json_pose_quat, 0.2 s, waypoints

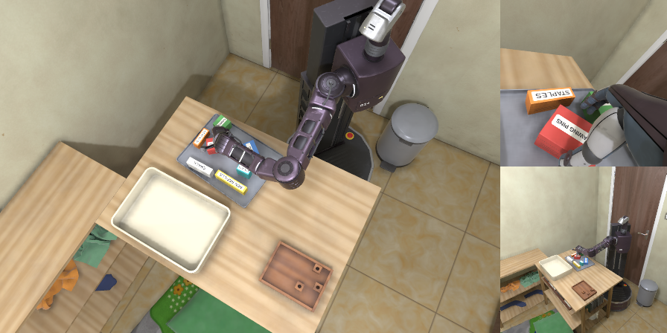R -58 -561 860, -9 -19 -98, -96 28 4, 68, tips 13 -1 104, 20 80 105, 5 80 105, -8 33 55, -18 33 50. Base. Camera 622 -609 2148, -37 9 -92, 40 92 -7
{"arm": {"position": [-0.058, -0.561, 0.860], "rotation": [0.096, 0.598, -0.794, 0.049], "gripper": 0.068, "thumb": [0.013, -0.001, 0.104], "index": [0.020, 0.080, 0.105], "middle": [0.005, 0.080, 0.105], "ring": [-0.008, 0.033, 0.055], "little": [-0.018, 0.033, 0.050]}, "base": [0.000, 0.000, 0.000]}

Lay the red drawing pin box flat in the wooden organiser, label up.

{"arm": {"position": [-0.057, -0.560, 0.843], "rotation": [0.096, 0.599, -0.793, 0.050], "gripper": 0.067, "thumb": [0.013, 0.000, 0.104], "middle": [0.005, 0.079, 0.105], "ring": [-0.009, 0.033, 0.055]}}
